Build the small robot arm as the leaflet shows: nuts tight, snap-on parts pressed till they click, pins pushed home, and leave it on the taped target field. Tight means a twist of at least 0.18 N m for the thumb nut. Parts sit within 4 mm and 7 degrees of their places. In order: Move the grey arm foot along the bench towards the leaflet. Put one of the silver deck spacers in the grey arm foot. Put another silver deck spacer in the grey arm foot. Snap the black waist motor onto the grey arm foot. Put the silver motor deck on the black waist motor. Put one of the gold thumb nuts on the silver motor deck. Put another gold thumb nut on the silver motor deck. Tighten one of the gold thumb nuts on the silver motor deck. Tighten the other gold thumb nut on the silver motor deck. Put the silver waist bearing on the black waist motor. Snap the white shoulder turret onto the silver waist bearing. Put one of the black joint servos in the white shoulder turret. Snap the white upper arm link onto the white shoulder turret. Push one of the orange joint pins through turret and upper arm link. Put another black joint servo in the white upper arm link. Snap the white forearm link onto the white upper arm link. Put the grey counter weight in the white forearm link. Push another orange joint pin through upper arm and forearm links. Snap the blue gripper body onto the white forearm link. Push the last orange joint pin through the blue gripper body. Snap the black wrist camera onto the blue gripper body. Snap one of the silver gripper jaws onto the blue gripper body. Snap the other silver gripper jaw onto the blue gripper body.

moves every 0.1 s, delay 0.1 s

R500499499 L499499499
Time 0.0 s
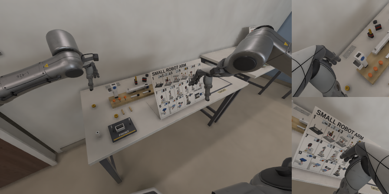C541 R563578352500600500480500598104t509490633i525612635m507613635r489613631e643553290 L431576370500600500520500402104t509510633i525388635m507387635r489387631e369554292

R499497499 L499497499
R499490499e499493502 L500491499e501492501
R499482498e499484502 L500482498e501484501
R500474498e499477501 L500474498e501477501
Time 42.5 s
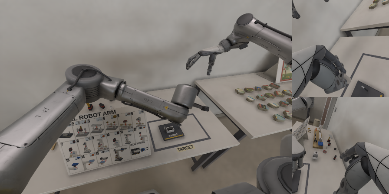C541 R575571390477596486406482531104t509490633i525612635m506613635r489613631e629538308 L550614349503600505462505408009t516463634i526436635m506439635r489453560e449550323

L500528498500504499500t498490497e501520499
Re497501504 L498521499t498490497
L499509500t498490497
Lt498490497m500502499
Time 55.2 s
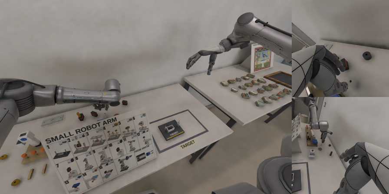C541 R575570390477596486406483531104t509490633i525612635m506613635r489613631e630537308 L426634374496600500599504486027t515471634i525428635m507428635r489457571e393554311

L499502498
L497510499
L494520499
L494527499
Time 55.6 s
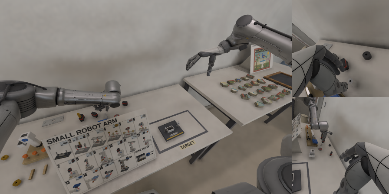C541 R575572390477596486406483531104t509490633i525612635m506613635r489613631e630537308 L426636374496600501599504486027t515471634i525428635m507428635r489457571e393556311

L497528500
L499524499
L500518499t500499500i500501500m500502500
L499510498t501495500i500504500m500505500
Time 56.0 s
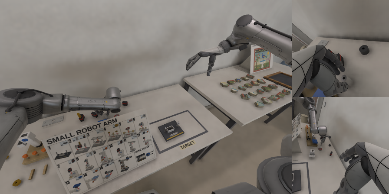C541 R575572390477596486406483531104t509490633i525612635m506613635r489613631e630537308 L425647374496600500599504486027t515471634i525428635m507428635r489457571e395564311

hold
Li500505500m500505500
Lt501496500i500505500m500505500
Li500505500m500505500
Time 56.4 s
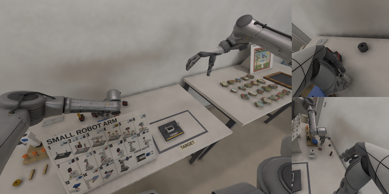C541 R575572390477596486406483531104t509490633i525612635m506613635r489613631e630537308 L424650374496600501599504486017t516466634i525432635m507433635r489457571e395566311

Lt501496500i500505500m500505500
Lt500501500i500500499m500505500
L500498499i500499500m500505500
L500494499t500497499i500502499m500501499e503495503
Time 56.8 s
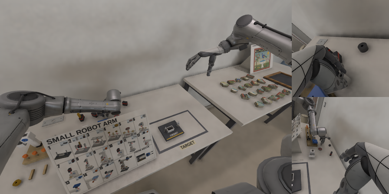C541 R575572390477596486406483531104t509490633i525612635m506613635r489613631e630537308 L424650374496600501599504486012t516465635i526436636m507439636r489457571e395566311

L499489499t501492498i500505499m500501498r500500499
L499484499t501492498i499506499m500501499r500500497
L499481499t501493498
L499480499t500494499m500501500r500500497
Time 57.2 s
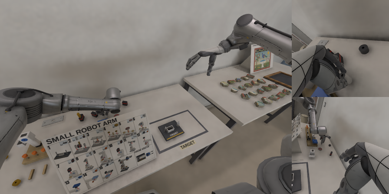C541 R575571390477596486406483531104t509490633i525612635m506613635r489613631e630537308 L424646374496600501599504486009t516463634i526436636m507441634r489456570e394562311

L499483499t500494499i499506498r500500497
L500490499r500500497
Lt500493498r500500497
Lt500493498r500499497
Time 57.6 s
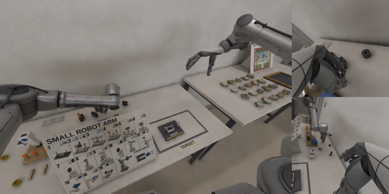C541 R575571390477596486406483531104t509490633i525612635m506613635r489613631e630537308 L424640374496600501599504486008t516464634i526436636m507442634r489456566e393559311

L499499499t500492498i499506498
L499496499t500492498m500501499r500499498
L501486499500501500500t500492498r500499498
L505474499501503500500t500492498i498507498
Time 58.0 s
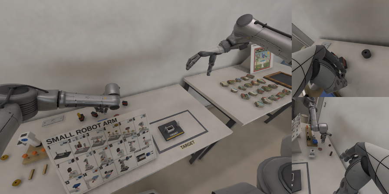C541 R575571390477596486406483531104t509490633i525612635m506613635r489613631e630537308 L424639374496600501599504486008t516463634i526436636m507442634r489455563e393558311

L517466501501507500500t500492498r500499498e505479504
Re497502505 L530465503500509500500t500492498r500499499e514478508
L543467505500511500500t500492497r500499499e522482513
L550472506500512499500t500492497e527486513
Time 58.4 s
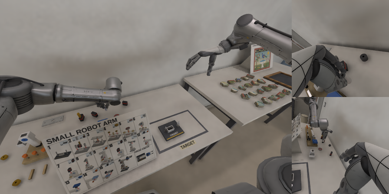C541 R575571390477596486406483531104t509490633i525612635m506613635r489613631e630537308 L431627375496600502597504478008t516463634i526435636m507442634r489454561e395551312

L553477507501513499500t500492497i499508497
L554481506501513500500t500492498
L555482505501514500500t500492498
L557484502500514499500t500492498e536493511
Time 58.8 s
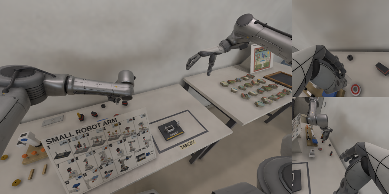C541 R575571390477596485406483531104t509490633i525612635m506613635r489613631e630537308 L453618378497600503592504461008t516463634i526436636m507442634r489454560e406546317

L557486498500514499500t500491497e535492509
L556487494501514499500t500490497e536493508
L556489487501515499500t500490497i498508498
L555490481501515499500t500490497
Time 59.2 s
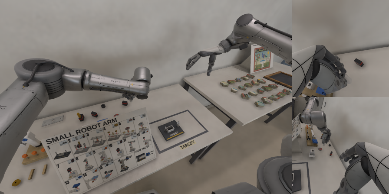C541 R575571390477596485406483531104t509490633i525612635m506613635r489613631e630537308 L476612378498600504582504443007t516463634i526436636m507442634r489454560e421542321

L552492475501514499500t500490497i498509497m500501500
L550494470501514499500t500490497
L546497464501514499500t500490497e527499502
L544499460500514499500t500489497e525498501
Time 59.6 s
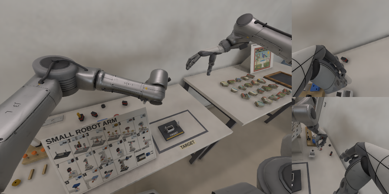C541 R575571390477596485406483531104t509490633i525612635m506613635r489613631e630537308 L498609369499600505569504428007t516463634i526436636m507443634r489454560e432541323

L541502458500513499500t500489497e527499500
L540505457500513499500t500489497
L538511459500512499500t500490497
L534516463500511499500t500490497
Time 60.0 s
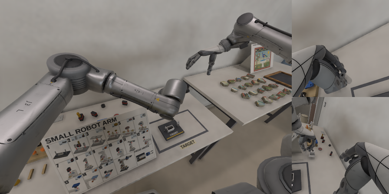C541 R575570390477596485406483531104t509490633i525612635m506613635r489613631e630536308 L516609353501600506554505416007t516463634i526436636m507443634r489454560e442540323

L524525473500509499500t500490497
L513530484500507499500t500490497
L504528493499504500500t500490497e507517500
Re499500503 L500521498t500490497e504511500
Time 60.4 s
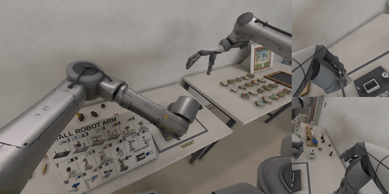C541 R574570390477596486406482531104t509490633i525612635m506613635r489613631e629536308 L527618342502600506542505409007t516463634i526436636m507443634r489454560e451547323

L499511499t500490497
Lt499490497i498510497
Lt499490497
Lt499490497
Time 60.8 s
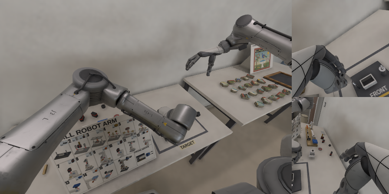C541 R574572390477596485406483531104t509490633i525612635m506613635r489613631e630538308 L527626341502600505541504409007t516463634i526436636m507443634r489454560e452551322

L500500499501500500500t499490497
L502503499502500501500t499490497
L503506499503500502500t499490497
L502508499t499490497
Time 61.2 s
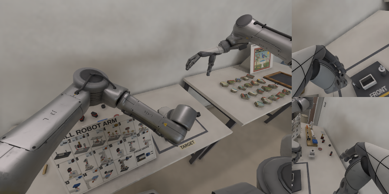C541 R575571390477596486406483531104t509490633i525612635m506613635r489613631e630537308 L528627341502600507541505409007t516463634i526436636m507443634r489454560e453552322

L501508498t499490497
L499507498501500500500t499490497
L499506499t499490497
L499506499t499490497
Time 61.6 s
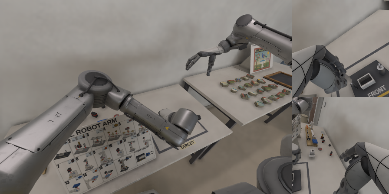C541 R574571390477596486406483531104t509490633i525612635m506613635r489613631e630537308 L528630341500600509541508409007t516463634i526436636m507443634r489454560e455554322

L499505499t499490497
Lt499490497
Lt499490497
Lt499490497
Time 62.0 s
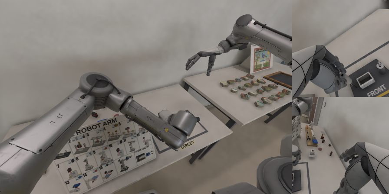C541 R574571390477596486406483531104t509490633i525612635m506613635r489613631e630537308 L528633341500600509541508409007t516463634i526436636m507443634r489454560e455555322

Lt499490497
L500500499t499490497
L500505499t499490497
L499512499t499490497m500500501
L499516499t499490497
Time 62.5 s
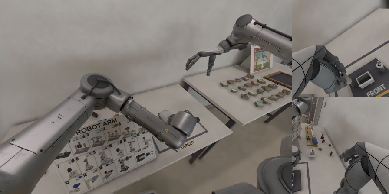C541 R574571390477596486406483531104t509490633i525612635m506613635r489613631e630538308 L528634341500600509541508409007t516463634i526436636m507443634r489454560e455556322

L499517499t498490497e503508499
L499518499t498490497m500501499
L499517499t498490497
L500514499t498490497
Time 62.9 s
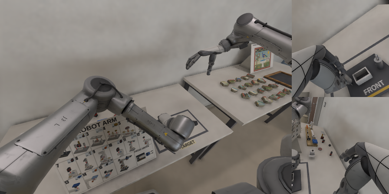C541 R574570390477596486406482531104t509490633i525612635m506613635r489613631e630537308 L528641341500600509541508409007t516463634i526436636m507443634r489454560e456559321

L500511499t498490497e500518497
L500508499t498490497e497519497
L499505499t498489497e496515498
Lt498489497e498508499
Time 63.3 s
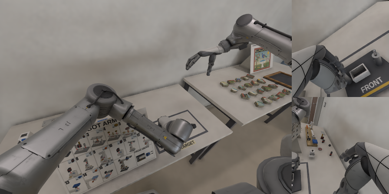C541 R575571390477596486406483531104t509490633i525612635m506613635r489613631e630537308 L528646341500600509541508409008t516463634i525436636m507443634r489454560e456566320

L500500499t498489497m500499500
Lt498489497
Lt498489497
Lt498492498i499507498m500501500
Lt499497499i500503499m500501500
Lt500501500i500499500m500500499
Lm500499500
Lt500501500m500498500
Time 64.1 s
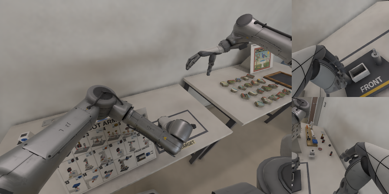C541 R575571390477596486406483531104t509490633i525612635m506613635r489613631e630537308 L528646341500600509541508409010t516464634i526435636m507442634r489454560e456567320

Lt500501500i500499500
L499499499t500503500i500497500m500496500
Lt499506499i499493499m500490500r500501503
Lt499506500m500489501r500501506
Lt499503500i500496500r500501506
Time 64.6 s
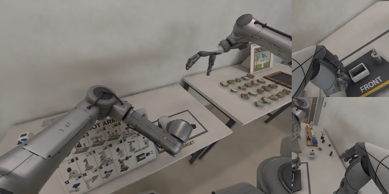C541 R574571390477596486406483531104t509490633i525612635m506613635r489613631e630537308 L528646341500600509541508409021t515469634i525430636m507434634r489454562e456567320

Lr500501506
Li501500500r500501505
L499497499m500499500r500502504
L499486499500501500500r500501502
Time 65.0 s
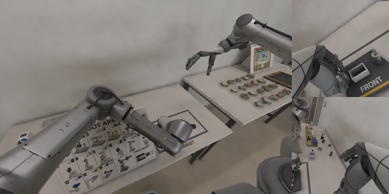C541 R574571390477596486406483531104t509490633i525612635m506613635r489613631e630537308 L528646341500600509541508409026t515471634i526428636m507429635r489456570e456567320

L499472499500502500500
L498459500500506500500
L495450503500509500500e484465506
L489446508500512500500e474457506
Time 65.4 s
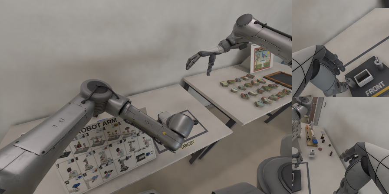C541 R574571390477596486406482531104t509490633i525612635m506613635r489613631e630537308 L528634342501600509535508407027t515471634i526428635m507428635r489457571e453562321

L483447514499513500500
L474455523499514500500
L467464531499514501500
L461475536500515501500
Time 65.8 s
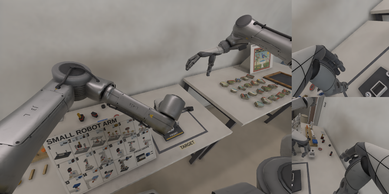C541 R574572390477596486406482531104t509490633i525612635m506613635r489613631e630538308 L520615349502600508517508402027t515471634i526428635m507428635r489457571e439546323

L458482538500515500500e446483491
L456484538500515499500
L456481535500516500500
L457472529500516500500
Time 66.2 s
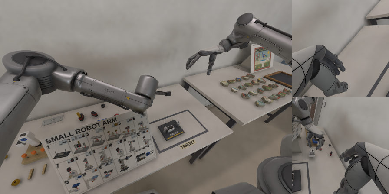C541 R575570390477596486406482531104t509490633i525612635m506613635r489613631e630537308 L504606365503600507496507400027t515471634i526428635m507428635r489457571e417537320

L459465522500516500500e456476480
L461460517500516500500e461472478
L461462513500516500500e465474477
L453476507500516500500e461485474
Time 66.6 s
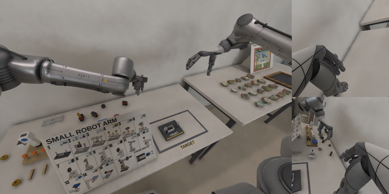C541 R575571390477596486406482531104t509490633i525612635m506613635r489613631e630537308 L488593374503600506473507404027t515471634i526428635m507428635r489457571e399528312

L445489502500516500500e457492470
L439500498499516500500e457497468
L439503497499516500500e463494468
L440505496500517500500
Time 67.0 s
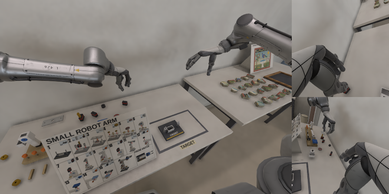C541 R575571390477596486406482531104t509490633i525612635m506613635r489613631e630537308 L466589375504600505451506413027t515471634i526428635m507428635r489457571e382523299

L441507496500517501500
L441508496500516501500
L440509495499516501500
L440510495499516501500
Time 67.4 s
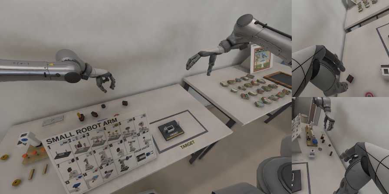C541 R575571390477596486406482531104t509490633i525612635m506613635r489613631e630537308 L441592374505600504432507427027t515471634i526428635m507428635r489457571e370522287

L441510494499516501500
L443513494499516501500
L443515494500516501500e489526493
L443518494500516501500e493524497
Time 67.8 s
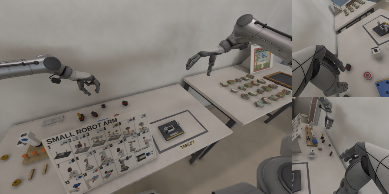C541 R575571390477596486406482531104t509490633i525612635m506613635r489613631e630537308 L418597372505600503418506444027t515471634i526428635m507428635r489457571e362530279

L444520494499516501500e497525503
L447525495499515501500e500528507
L450531495499514501500e503529511
L458538496499513501500e507530515
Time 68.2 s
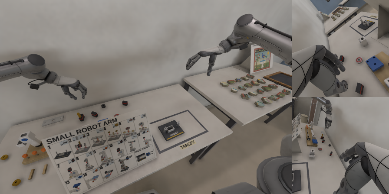C541 R575571390477596486406483531104t509490633i525612635m506613635r489613631e631537308 L395606371505600503408506462027t515471634i526428635m507428635r489457571e359539277

L467542496499512502500e510528519
L481543497499511502500
L492537498500508501500
L498529499500504501500
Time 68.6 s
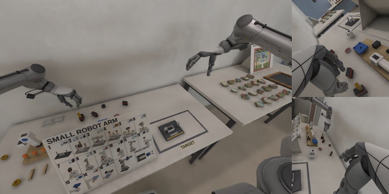C541 R575571390477596486406483531104t509490633i525612635m506613635r489613631e631537308 L384623370505600501403505478027t515471634i526428635m507428635r489457571e361551282

L500521498
L500511498
hold
L500500499
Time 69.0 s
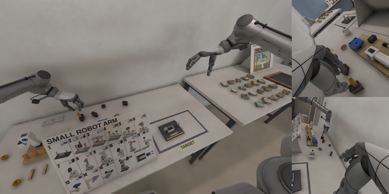C541 R575571390477596486406483531104t509490633i525612635m506613635r489613631e631537308 L383630370504600501402505480027t515471634i526428635m507428635r489457571e363557284

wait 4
L501499498
hold
hold
hold
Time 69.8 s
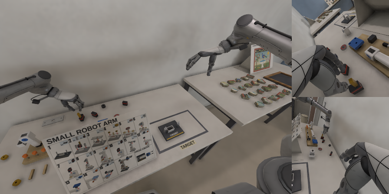C541 R575571390477596486406483531104t509490633i525612635m506613635r489613631e631537308 L383630369504600501402504480027t515471634i526428635m507428635r489457571e363557284

L499509498
L498519496
L498526496499500500500e508513509
L499525498499500501500
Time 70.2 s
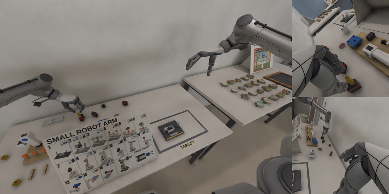C541 R575571390477596486406483531104t509490633i525612635m506613635r489613631e631537308 L383636369504600501402504480027t515471634i526428635m507428635r489457571e363559284

L500525499
L500525498
L499521498
L500515499t500498500i500502500m500501500
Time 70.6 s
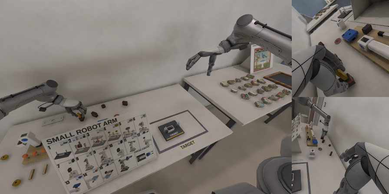C541 R575571390477596486406483531104t509490633i525612635m506613635r489613631e631537308 L383646368503600500402503480027t515471634i526428635m507428635r489457571e366564286

L500507499t501495500i500505500m500505500
Lt501495500i500505500
Lt501495500i500505500m500505500
Lt500498500i500505500m500505500
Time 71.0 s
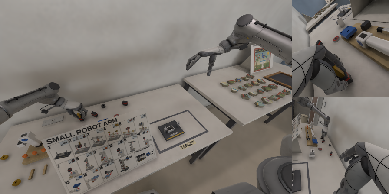C541 R575571390477596486406483531104t509490633i525612635m506613635r489613631e631537308 L383649369503600500402503480019t516467634i526432636m507432635r489457571e367567287

Li499501500m500501500
Lt501485495i498506497m500505497r500500499
Lt503472489i498512495m499511494r500500497
Lt504465484i498517493m499516492
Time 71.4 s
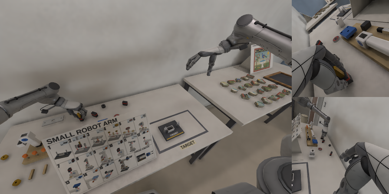C541 R575571390477596486406483531104t509490633i525612635m506613635r489613631e631537308 L383649369503600500402503480016t516465634i525433635m507433635r489457570e367567287

L500494498t504467486r500500497
L501489498t503468486i497518494r500500497
L500483499t503468486r500500497
L500480499t503467486r500499497
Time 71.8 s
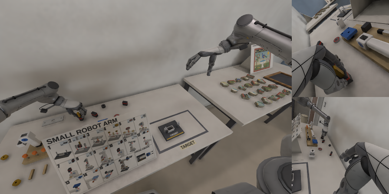C541 R575571390477596486406483531104t509490633i525612635m506613635r489613631e631537308 L383647368503600500402503480014t516464634i526434635m507434635r489457566e366566286

L500480499t503467485r500499497
L500483499t503467485r500499497e500491501
L499489499t503467485r500499497e502493504
L500495499t503467485
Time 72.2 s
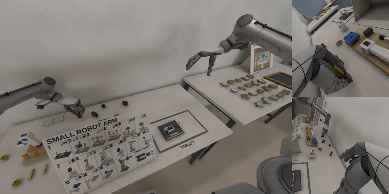C541 R575571390477596486406483531104t509490633i525612635m506613635r489613631e631537308 L383640369503600501402503480014t516464634i526434636m507434635r489455562e364562285

Lt503467485r500499498
Lt503468486r500498499
L501497498t503468486i496517493
L503487498500498500500t503467486
L508475498500496500500t503467486
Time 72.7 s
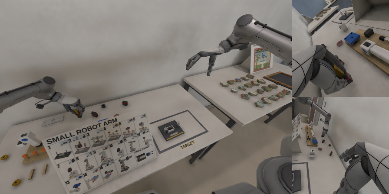C541 R575571390477596486406483531104t509490633i525612635m506613635r489613631e631537308 L383639368503600500402503480014t516464634i526434636m507434635r489453560e364561285

L520467498500492500500t503468485
L534466497500489499500t503468485i498518493
Re497502505 L544467497500487499500t503468485e493473490
L549469497500486500500t503468486e497471495
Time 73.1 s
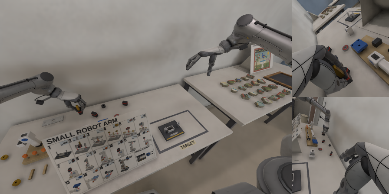C541 R575571390477596485406483531104t509490633i525612635m506613635r489613631e631537308 L391628368503600500405503470014t516464634i525434635m506434635r489453560e360553280

L552471497500485500500t503468486e500470497
R500499499 L552473496500485499500t503468486e503471500
L553474497501484499500t502468486
L553476496500484499500t502468486
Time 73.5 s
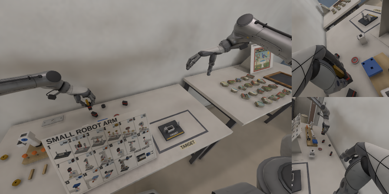C541 R575571390477596486406483531104t509490633i525612635m506613635r489613631e630537308 L411616367503600500413502451014t516464634i525434635m506434635r489453560e359539278

L554476497500484499500t502468486
L554477496500483499500t502468486
L555478496501483499500t502468486
L555479495501483499500t502468486
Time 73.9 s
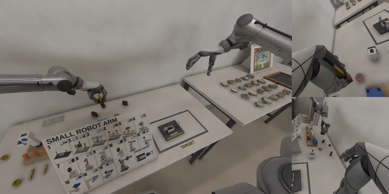C541 R575571390477596485406483531104t509490633i525612635m506613635r489613631e630537308 L433607367503600501427502432014t516464634i525434635m506434635r489453560e364527282

L556480495500483499500t502468486
L555481496500482499500t502468486
L556483495500482499500t502468486
L556485494500482499500t502468486e536501534
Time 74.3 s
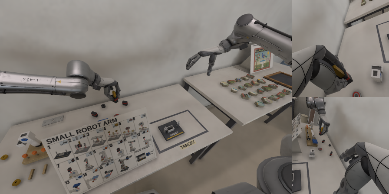C541 R575571390477596486406483531104t509490633i525612635m506613635r489613631e630537308 L456599365503600501446502416014t516464634i525434635m506434635r489453560e372526291

L556487493500482500500t502468486e542498535
L557489493501483500500t502468486e548497535
L557493491501483500500t501468486e553499534
L557496490500483499500t501468486e559498532
